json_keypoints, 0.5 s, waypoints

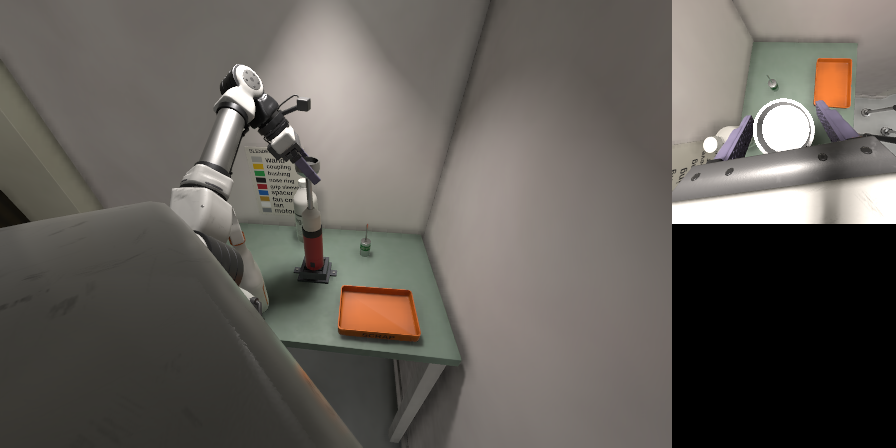R 567 499 1261, 49 -32 -81, -54 -84 0, 85. Base. Head 46 35. Camera 231 64 1479, 57 59 -57, 72 -69 0
{"arm": {"points": [508.1, 536.5, 1359.2, 594.9, 542.7, 1261.4, 538.2, 454.5, 1261.6]}, "base": [0.0, 0.0, 0.000], "head": [0.805, 0.610]}

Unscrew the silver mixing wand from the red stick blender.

{"arm": {"points": [508.0, 536.4, 1358.9, 586.5, 529.6, 1261.1, 546.5, 467.4, 1261.3]}}
